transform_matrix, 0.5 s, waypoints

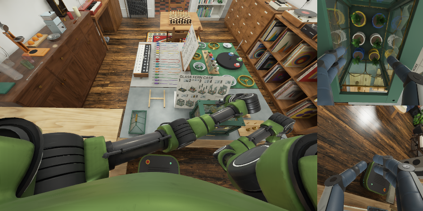R 202 -644 136, -74 15 -65, -38 71 59, 12, tips 0 -15 146, 12 14 147, -12 14 147. L 446 -391 217, 2 0 -100, 100 2 2, 82, tips 0 43 149, 12 -57 148, -12 -57 148. Base. Camera 101 -2 846, 51 3 -86, 5 -100 0
right matrix: -0.551 -0.378 -0.744 0.202 -0.689 0.709 0.149 -0.644 0.472 0.595 -0.651 0.136; gripper: 0.012; thumb: 0.000 -0.015 0.146; index: 0.012 0.014 0.147; middle: -0.012 0.014 0.147
left matrix: -0.020 1.000 0.024 0.446 1.000 0.020 -0.004 -0.391 -0.004 0.024 -1.000 0.217; gripper: 0.082; thumb: 0.000 0.043 0.149; index: 0.012 -0.057 0.148; middle: -0.012 -0.057 0.148
base: 0.000 0.000 0.000

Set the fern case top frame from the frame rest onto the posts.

right matrix: -0.551 -0.378 -0.744 0.202 -0.689 0.710 0.149 -0.644 0.472 0.595 -0.651 0.137; thumb: 0.000 -0.014 0.145; middle: -0.012 0.013 0.147
left matrix: -0.016 0.999 0.031 0.445 1.000 0.016 -0.002 -0.391 -0.003 0.031 -1.000 0.203; gripper: 0.126; thumb: 0.000 0.094 0.132; index: 0.012 -0.103 0.125; middle: -0.012 -0.103 0.126
